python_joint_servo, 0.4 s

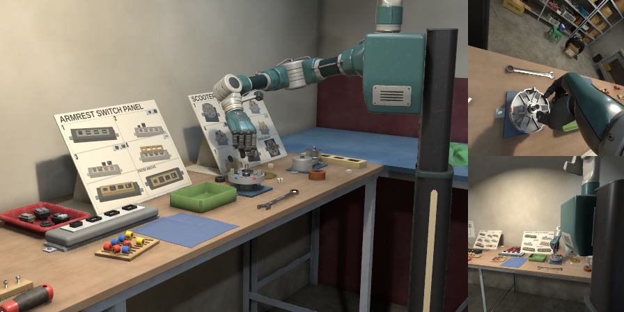R joints 75 26 -87 88 112 -75 -73, 455 43 112, 0 -2 -100, -64 77 -1, 19, tips 15 23 124, 15 71 125, 6 43 73, -10 39 63, -22 39 57. Torso joints 732. Base. Camera 8 1908 515, 25 -95 -21, -97 -25 0
arm.servo_j([1.312, 0.451, -1.511, 1.535, 1.947, -1.303, -1.277])
arm.gripper.move(0.019)
arm.move_thumb(0.015, 0.023, 0.124)
arm.move_index(0.015, 0.071, 0.125)
arm.move_middle(0.006, 0.043, 0.073)
arm.move_ring(-0.010, 0.039, 0.063)
arm.move_little(-0.022, 0.039, 0.057)
torso.move(0.732)
base.move(0.000, 0.000, 0.000)

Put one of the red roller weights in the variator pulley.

arm.servo_j([1.345, 0.446, -1.522, 1.554, 1.977, -1.322, -1.289])
arm.move_thumb(0.015, 0.024, 0.124)
arm.move_index(0.015, 0.070, 0.125)
arm.move_middle(0.006, 0.044, 0.073)
arm.move_ring(-0.010, 0.039, 0.065)
arm.move_little(-0.021, 0.039, 0.059)
torso.move(0.731)
